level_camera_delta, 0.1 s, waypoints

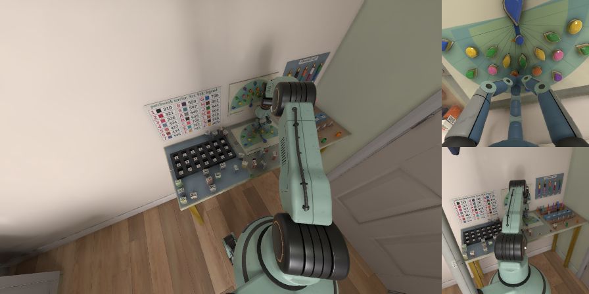R 251 691 681, 0 100 0, -94 -1 33, 0, tips 0 -6 147, 6 4 148, -6 4 147. Base. Camera 1532, 0 81 59, 100 0 0

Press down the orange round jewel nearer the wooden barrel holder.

R502513498499502499500t500504497i494496496m505497497 B500500500
